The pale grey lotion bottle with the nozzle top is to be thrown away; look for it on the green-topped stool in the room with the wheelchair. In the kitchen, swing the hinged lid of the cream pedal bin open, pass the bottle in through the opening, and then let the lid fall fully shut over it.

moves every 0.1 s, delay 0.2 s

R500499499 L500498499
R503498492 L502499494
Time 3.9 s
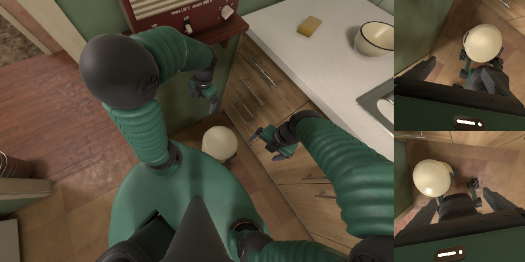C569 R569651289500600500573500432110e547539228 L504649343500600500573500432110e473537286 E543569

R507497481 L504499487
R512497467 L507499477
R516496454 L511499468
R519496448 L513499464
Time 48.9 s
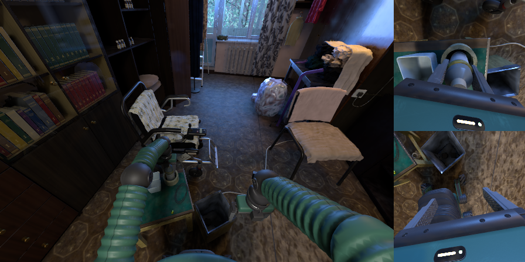C541 R546657300500600500600500500110e550544235 L454702383500600500600500500052e450601311 E500541

L500450498
L500446495
L499447490
L499454477
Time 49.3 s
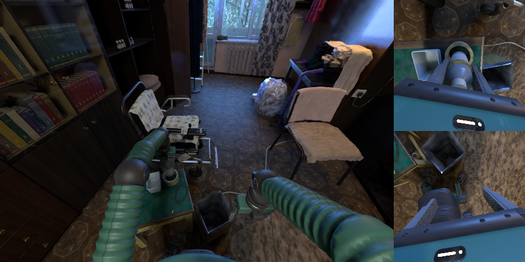C541 R546657300500600500600500500110e550544235 L454685383500600500600500500052e450592308 E500541

L499464463
L498476451
L498486446
L498492444
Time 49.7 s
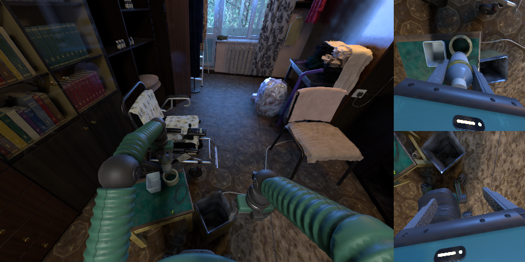C541 R546657300500600500600500500110e550544235 L454667374500600501600500500052e450575299 E500541

L498493444
L498493444
L498492444
L498493444
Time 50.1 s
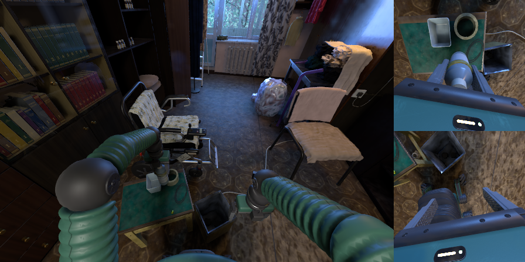C541 R546657300500600500600500500110e550544235 L453663352500600501600500500052e449559282 E500541

L498493444
L498493444
L498492445
L498493446
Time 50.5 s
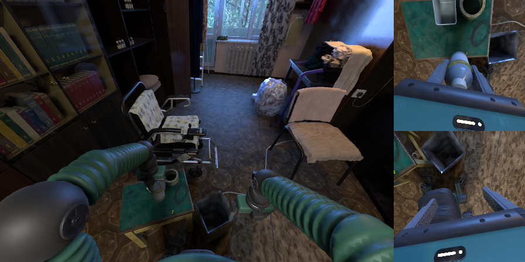C541 R546657300500600500600500500110e550544236 L452660329500600501600500500052e449549263 E500541

L499493449
L499494459
L499496471
L499498485
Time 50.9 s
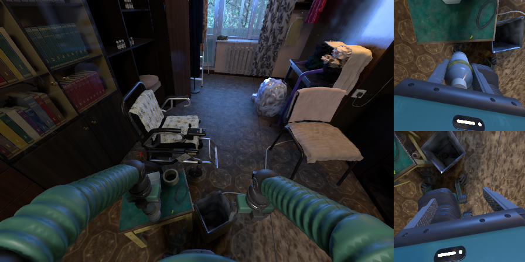C541 R546657300500600500600500500110e550544236 L451658308500600501600500500052e450544243 E500541

L500498494
hold
hold
hold
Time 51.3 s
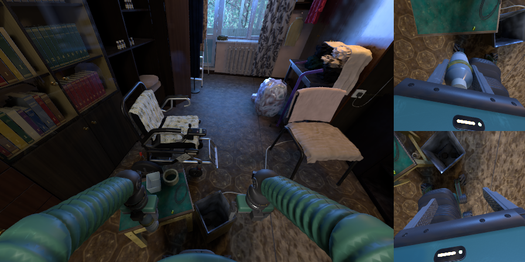C541 R546657300500600500600500500110e550544236 L451657300500600500600500500052e450544236 E500541

B499499498
B495495492
B489489483
B483483473
B477479464
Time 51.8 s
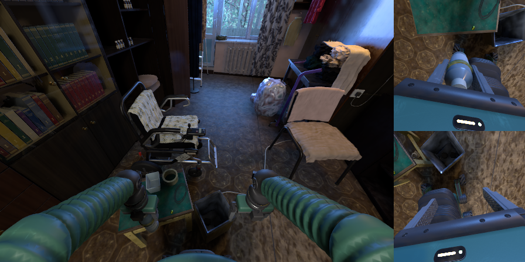C541 R547657300500600500600500500110e551544235 L451658300500600500600500500052e451544235 E500541

B472474456
B467470448
B462466441
B458463435
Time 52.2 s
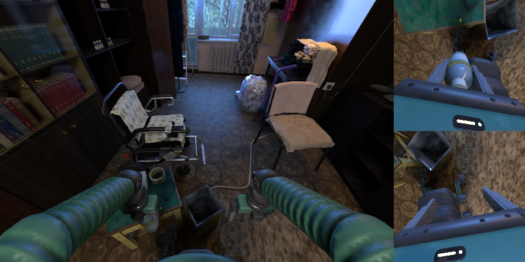C541 R547657300500600500600500500110e551544235 L452657300500600500600500500052e451544235 E500541

B454460430
B451458426
B449457423
B448456420
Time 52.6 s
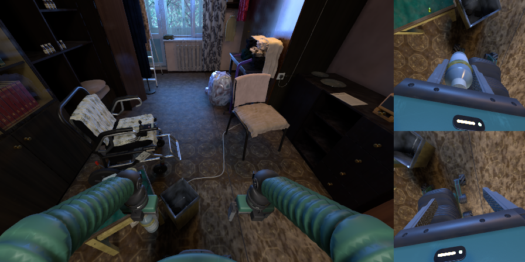C541 R547657300500600500600500500110e550544235 L451657300500600500600500500052e450544235 E500541

B447455419
B447455420
B448456421
B450457423
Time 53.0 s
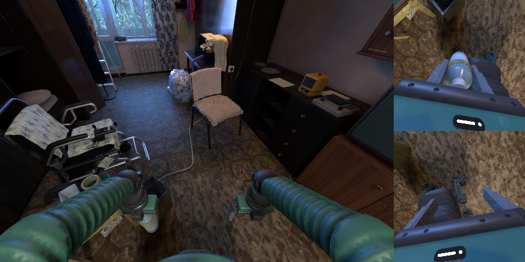C541 R546657300500600500600500500110e550544236 L451657300500600500600500500052e450544236 E500541

B453458427
B455461431
B459464436
B463467443
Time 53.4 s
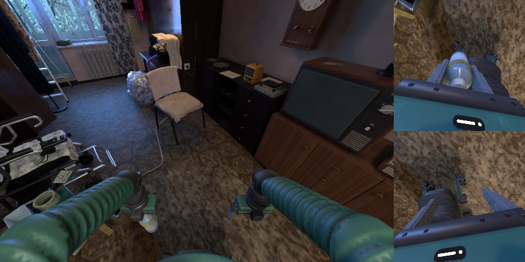C541 R546657300499600500600501500110e549544236 L451657300500600500600500500052e449544236 E500541

B468471450
B473476457
B479480466
L498499500 B484485475
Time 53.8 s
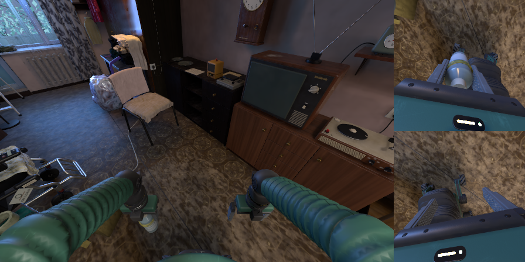C541 R545657300499600500600501500110e549544236 L450657300500600500600500500052e449544236 E500541

B490491484
B496496493
B500496496
B501492491
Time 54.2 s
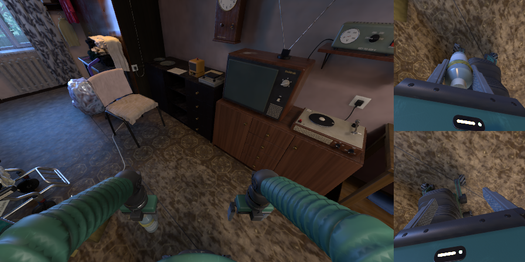C541 R545657300499600500600501500110e548544236 L450657300500600500600500500052e449544237 E500541

B501486483
B502479475
B502472468
B502466461
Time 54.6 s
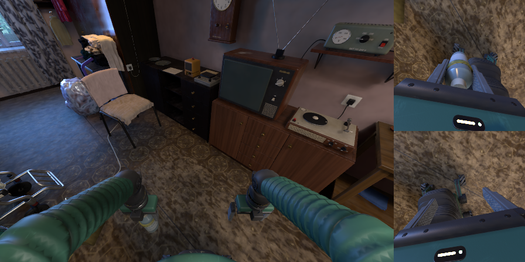C541 R547657300500600500600500500110e551544236 L452658300501600500600499500052e452544236 E500541

B502462455
B502457449
B502452443
B502447437
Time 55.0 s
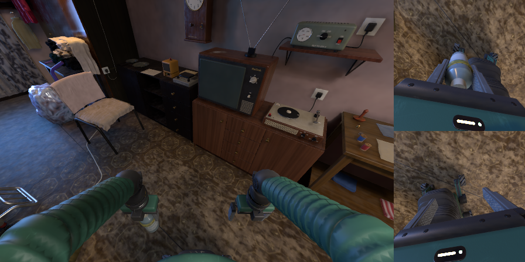C541 R547657300500600500600500500110e551544236 L452657300500600500600500500052e451544236 E500541

B502443432
B502440429
B501437425
B501434422
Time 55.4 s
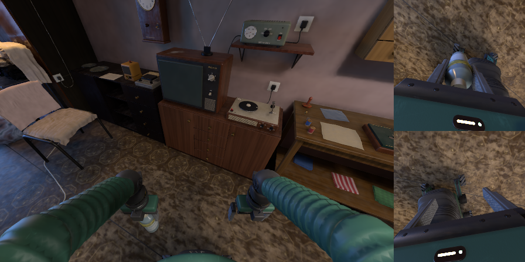C541 R547657300500600500600500500110e551544236 L452657300500600500600500500052e451544236 E500541

B501432420
B502431418
B502431417
B501431417
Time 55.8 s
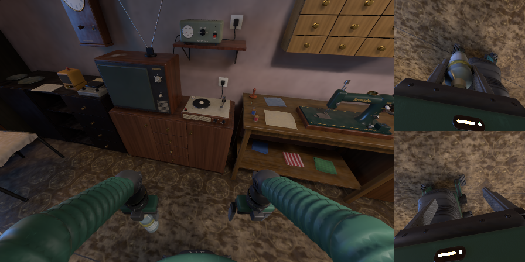C541 R547657300500600500600500500110e551544236 L451657300500600500600500500052e451544236 E500541

B501431418
B501431419
B501433421
B502436424
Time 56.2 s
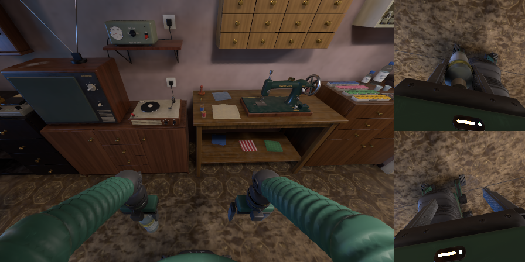C541 R546657300500600500600500500110e550544236 L451657300500600500600500500052e450544236 E500541

B502439427
B502441430
B501445435
B502450440
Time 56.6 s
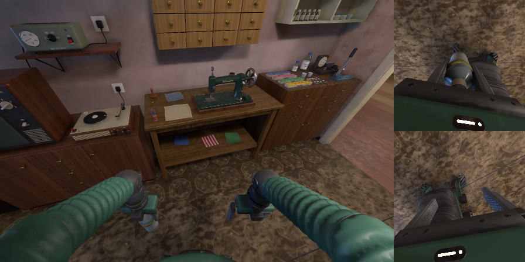C541 R546657300499600500600501500110e550544236 L451657300500600500600500500052e450544236 E500541

B502454446
B502459452
B502465458
B502471464
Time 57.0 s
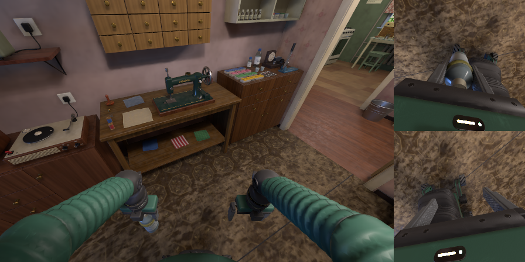C541 R546657300499600500600501500110e549544236 L451657300500600500600500500052e449544236 E500541

B501476471
B501482479
B501489487
B501495494
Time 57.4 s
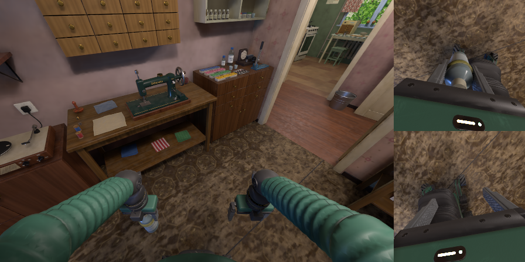C541 R546657300499600500600501500110e549544236 L450657300500600500600500500052e449544236 E500541

B502498498
B504499499
B508498497
B513496495
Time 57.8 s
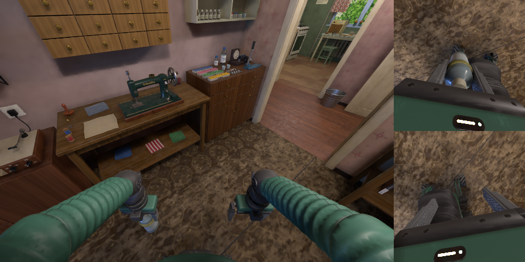C541 R546657300500600500600500500110e549544236 L450657300500600500600500500052e449544236 E500541

B517494494
B520493493
B524492491
B527491489
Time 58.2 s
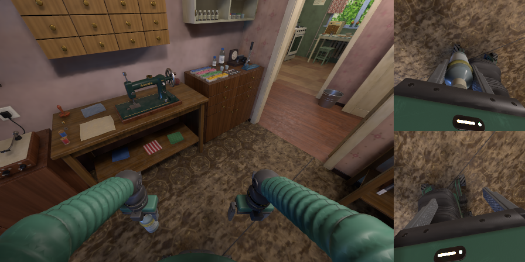C541 R546657300500600500600500500110e550544236 L451657300500600500600500500052e450544236 E500541

B531490488
B534489487
B538487486
B541486484
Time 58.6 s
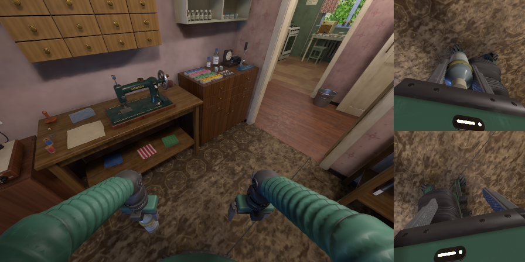C541 R546657300500600500600500500110e550544236 L451657300500600500600500500052e450544236 E500541

B544485483
B547484482
B550483481
B553482480
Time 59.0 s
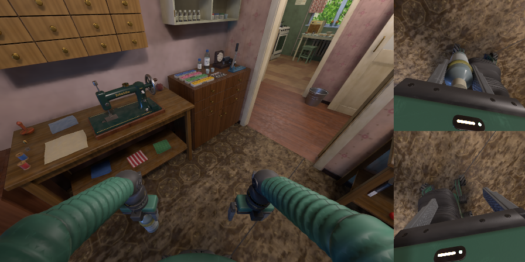C541 R546657300500600500600500500110e550544236 L451657300500600500600500500052e450544236 E500541

B555481479
B557480478
B559480477
B562479477
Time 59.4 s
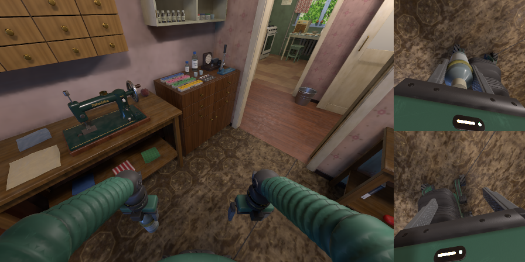C541 R546657300500600500600500500110e550544236 L451657300500600500600500500052e451544236 E500541

B564478476
B565477475
B566477474
B568476474
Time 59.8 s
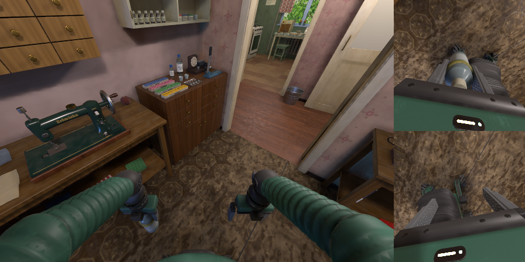C541 R546657300500600500600500500110e550544236 L451657300500600500600500500052e451544236 E500541

B569476474
B570476473
B570476473
B571475473
